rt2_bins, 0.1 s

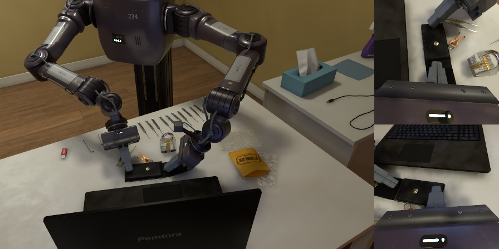R 597 182 26, 61 49 -62, 61 -79 -1, 0. L 557 298 22, 13 -65 -75, -98 -20 1, 0. Camera 1241 543 725, -77 -21 -60, -26 96 0

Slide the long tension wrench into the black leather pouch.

0 128 128 128 128 128 128 254 128 128 128 128 128 128 195
